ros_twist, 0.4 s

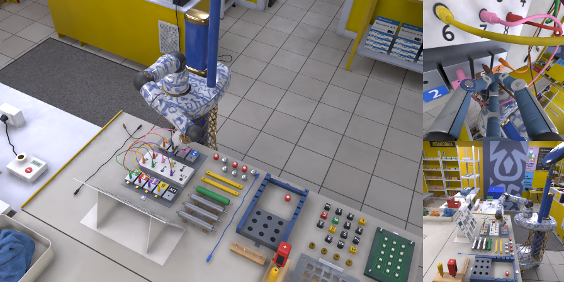R 387 192 923, -23 -58 -78, -37 -69 62, 0, tips 0 -5 147, 6 4 148, -6 4 148. Base. Camera 1516 964 2382, -62 -31 -72, -49 87 4

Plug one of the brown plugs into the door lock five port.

twist: {linear: {x: 0.000, y: 0.004, z: -0.018}, angular: {x: 0.00, y: 0.00, z: 0.00}}
gripper: {position: 0.005}
thumb: {thumb_x: 0.000, thumb_y: -0.003, thumb_z: 0.003}
index: {index_x: 0.005, index_y: 0.002, index_z: 0.003}
middle: {middle_x: -0.004, middle_y: 0.004, middle_z: 0.003}
cmd_vel: {linear: {x: 0.000, y: 0.000}, angular: {z: 0.000}}
